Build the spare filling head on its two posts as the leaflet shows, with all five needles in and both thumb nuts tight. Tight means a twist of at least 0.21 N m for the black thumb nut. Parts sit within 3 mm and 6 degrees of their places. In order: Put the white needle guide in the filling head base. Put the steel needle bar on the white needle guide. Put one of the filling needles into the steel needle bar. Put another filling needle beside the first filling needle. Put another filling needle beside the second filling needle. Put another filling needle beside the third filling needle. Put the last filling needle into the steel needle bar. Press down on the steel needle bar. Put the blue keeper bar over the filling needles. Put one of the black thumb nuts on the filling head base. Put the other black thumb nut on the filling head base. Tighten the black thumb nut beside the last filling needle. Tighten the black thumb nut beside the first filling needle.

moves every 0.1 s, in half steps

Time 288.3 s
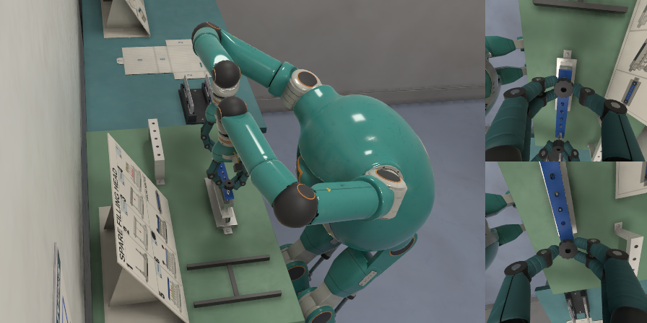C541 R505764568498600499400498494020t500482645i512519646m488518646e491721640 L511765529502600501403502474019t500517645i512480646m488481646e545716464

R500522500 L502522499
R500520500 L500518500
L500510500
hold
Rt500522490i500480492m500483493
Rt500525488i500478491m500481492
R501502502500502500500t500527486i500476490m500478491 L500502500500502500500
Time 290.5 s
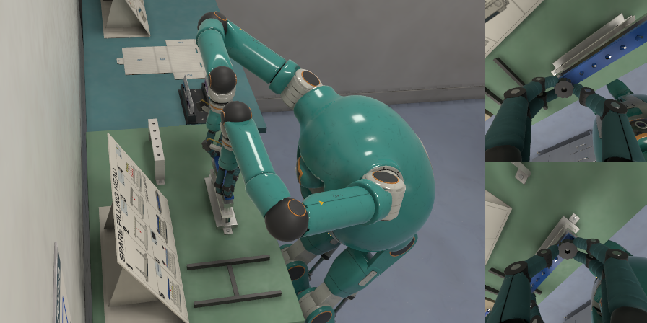C541 R504768568500600500567500574019t500482645i512519646m488518646e495712642 L513768529500600500551500586019t500517645i512481646m488482646e542725463

R496500505500604500500 L500498500500604500500e499506498
R496500505500604500500 L500500500502604499500e506494494
R497500507500604500500 L500500500502604499500
R497500507500604500500 L499500498501604502500e502502496
R499500506502604499500 L499500498501604502500e503496498
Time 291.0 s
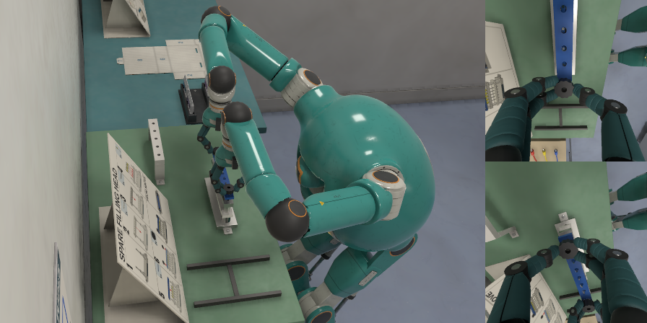C541 R504768568500600500599500486019t500482645i512519646m488518646e497708643 L513768529500600500600500507019t500517645i512481646m488482646e542726462

R500498507502604499500 L499498498500604500500
R500500507500604500500e514480503 L497500499499604498500e496512500
R501500506500604500500 L497500499500604500500
R501498506500596500500 L498498501500596500500
R500498504502560499500 L498498501500560500500
